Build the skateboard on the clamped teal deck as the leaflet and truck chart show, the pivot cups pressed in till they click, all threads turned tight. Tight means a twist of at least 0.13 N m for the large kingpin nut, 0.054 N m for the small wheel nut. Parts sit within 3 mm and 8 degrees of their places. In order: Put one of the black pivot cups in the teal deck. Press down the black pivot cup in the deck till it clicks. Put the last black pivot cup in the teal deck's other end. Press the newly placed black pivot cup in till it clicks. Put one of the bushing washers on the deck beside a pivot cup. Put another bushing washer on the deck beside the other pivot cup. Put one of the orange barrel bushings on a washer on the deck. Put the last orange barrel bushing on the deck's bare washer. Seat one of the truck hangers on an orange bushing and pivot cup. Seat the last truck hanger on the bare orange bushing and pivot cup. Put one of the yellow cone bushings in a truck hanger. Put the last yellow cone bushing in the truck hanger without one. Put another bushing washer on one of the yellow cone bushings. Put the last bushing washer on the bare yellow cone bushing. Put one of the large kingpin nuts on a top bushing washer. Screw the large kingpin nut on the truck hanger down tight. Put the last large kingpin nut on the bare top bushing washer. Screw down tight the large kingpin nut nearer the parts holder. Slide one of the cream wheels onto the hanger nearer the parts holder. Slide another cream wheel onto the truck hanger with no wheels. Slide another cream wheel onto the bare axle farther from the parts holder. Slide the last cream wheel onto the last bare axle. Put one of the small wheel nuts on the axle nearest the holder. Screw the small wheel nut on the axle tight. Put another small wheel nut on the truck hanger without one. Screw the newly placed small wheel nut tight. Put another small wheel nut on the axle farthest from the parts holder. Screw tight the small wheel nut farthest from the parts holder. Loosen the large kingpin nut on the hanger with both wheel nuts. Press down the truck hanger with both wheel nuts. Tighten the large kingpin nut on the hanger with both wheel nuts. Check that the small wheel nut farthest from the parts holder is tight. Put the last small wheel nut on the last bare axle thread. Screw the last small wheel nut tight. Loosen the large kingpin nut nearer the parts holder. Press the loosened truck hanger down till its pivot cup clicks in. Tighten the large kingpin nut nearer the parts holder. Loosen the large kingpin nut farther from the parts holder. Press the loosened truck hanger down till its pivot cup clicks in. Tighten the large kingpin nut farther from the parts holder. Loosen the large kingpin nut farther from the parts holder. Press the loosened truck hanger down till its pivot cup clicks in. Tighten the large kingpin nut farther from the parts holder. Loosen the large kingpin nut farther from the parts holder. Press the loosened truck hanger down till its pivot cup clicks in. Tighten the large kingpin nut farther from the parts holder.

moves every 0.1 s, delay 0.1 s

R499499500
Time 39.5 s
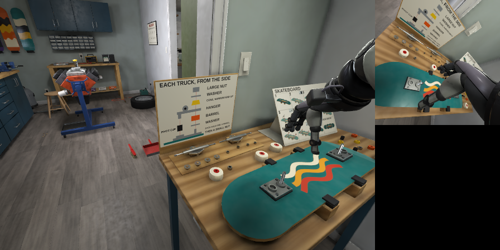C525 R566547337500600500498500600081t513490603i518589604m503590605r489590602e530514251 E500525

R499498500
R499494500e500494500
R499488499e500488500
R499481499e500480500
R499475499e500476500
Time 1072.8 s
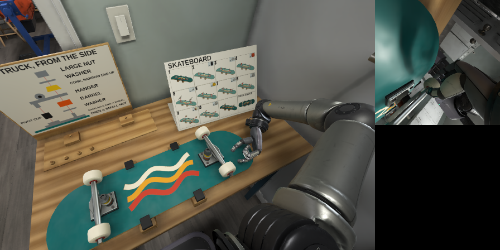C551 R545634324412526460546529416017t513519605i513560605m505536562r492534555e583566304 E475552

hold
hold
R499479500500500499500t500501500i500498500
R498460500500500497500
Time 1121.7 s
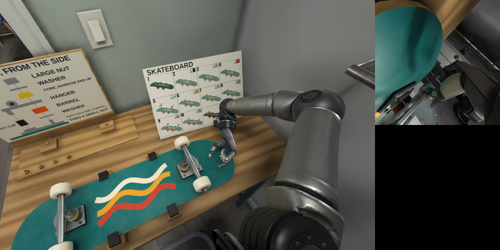C551 R525635318430527434571529436017t513519604i513559605m505537562r492534555e570566314 E475552

R500500499
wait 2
R499482499t500492500i500509500
R499464499t500484500i500516500
R499450499i500515500
R500446498
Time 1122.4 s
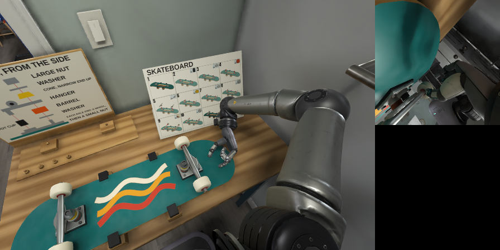C551 R525630318430527434571529436026t513513604i513566605m505537562r492534555e572564313 E475552

R500446498
R500449499t500499500
R499463499
hold
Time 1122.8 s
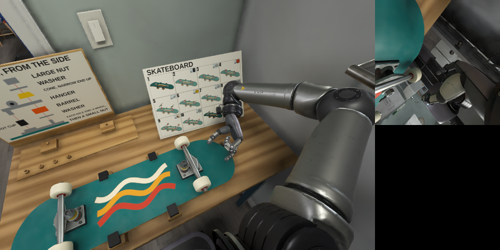C551 R525613318430527434571530436041t513503604i512575605m505537562r492534555e578559308 E475552

hold
hold
hold
hold
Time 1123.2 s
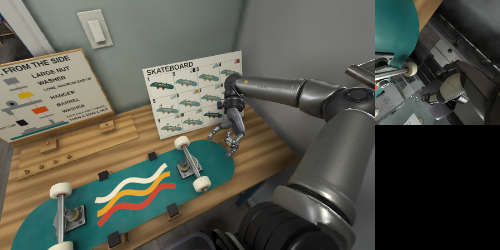C551 R525608318430527434571529436041t513503604i512575605m505537562r492534555e579558306 E475552

hold
hold
R499499500
hold
hold
R499499499
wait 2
R498499499501500499500
R495500499503498497500
R490501500508495494500
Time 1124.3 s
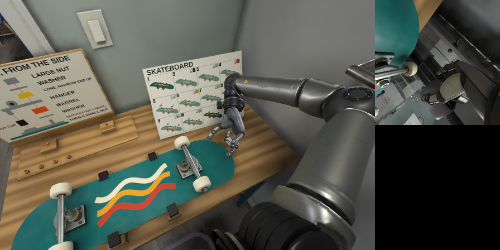C551 R525608318430527434571529436041t513503604i512575605m505537562r492534555e579558307 E475552

R483501501514490490500e481481509
R476502502520486486500e471470511
R471503503527482483500e462462511
R468503504533480481500e456456507
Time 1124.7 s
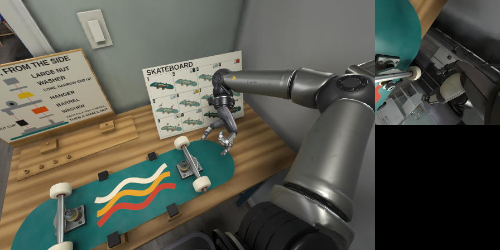C551 R520609318442546433582530450041t513503604i513575605m505537562r492534555e574553309 E475552

R467502507539477481500e450452502
R468501509542475483500e446450496
R469499510542472485500e443450489
R471497510541472487500e443453482
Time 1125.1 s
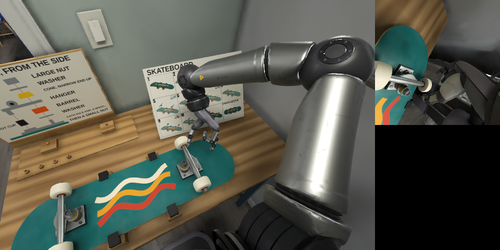C551 R510612322472582450596525487041t513503604i513575605m505537562r492534555e558537310 E475552

R473496510538472489500e445458477
R475495508533474491500e450465474
R479495506527476493500e456472474
R483495504521480495500e465479477
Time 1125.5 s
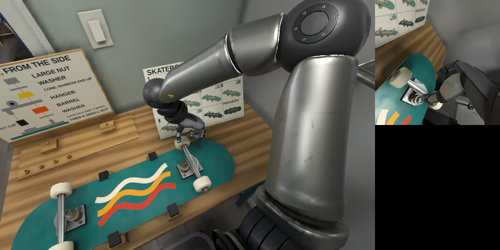C551 R502611326494598483596510526041t513503604i513575605m505537562r492534555e540523304 E475552

R488496503515485496500e475485482
R493498501509491498500e485491489
R496499500
hold
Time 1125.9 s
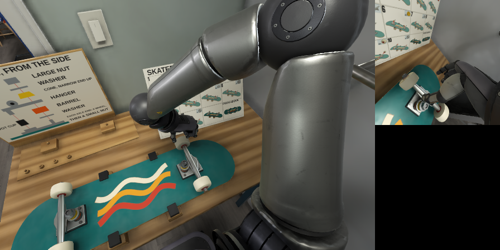C551 R499610328500600500590500543041t513503604i513575605m505537562r492534555e530517297 E475552

hold
hold
R500514499t500507500i500493500
R500528499t500512500i500487500
R500540499t500512500
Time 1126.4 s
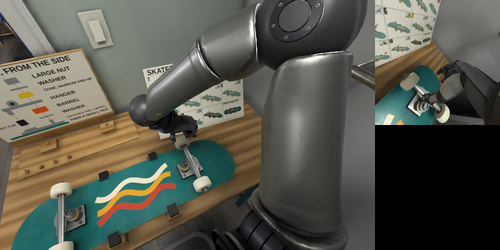C551 R498611328500600500590500543039t513504604i513574605m505537562r492534555e529517297 E475552

R500540500t500510500i500490500
R500529499t500507500i500495500
Rt500501500i500495500
R500505499500500500500t501513497i502483496m500500498r500500498
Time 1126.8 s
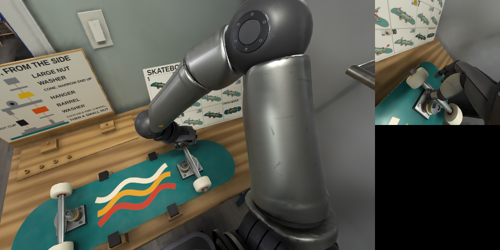C551 R499624328500600500590500543020t513517604i513561605m505536562r492534555e523523302 E475552

Rt500501500i500497500m501500500r500499500
Rt501514497i502487497m500500499r500500499
Rt500496501i499509502m500500501r500500501
R500503499i499507501
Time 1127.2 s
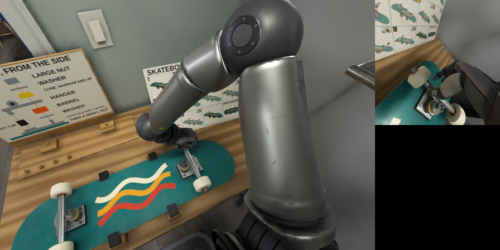C551 R499625328500600500590500543009t513523604i514553604m506536561r492533555e522524303 E475552

R503511500
R503516500t499496501
R502517499
R499512499
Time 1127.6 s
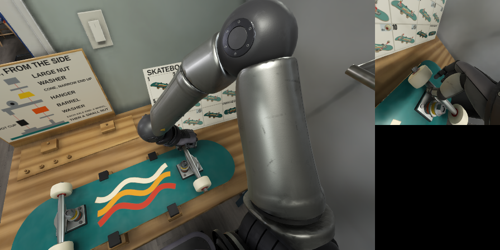C551 R500628328500600500590500543015t513520604i513559605m505536562r492534555e522525304 E475552

R497507497
R495502497
R494500497
R494500497
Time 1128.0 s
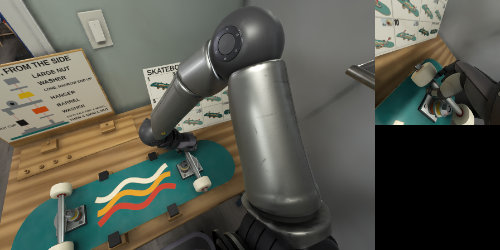C551 R499631328500600500590500543017t512519605i513559605m505536562r492534555e520527305 E475552

R495500497
R496500497
hold
hold
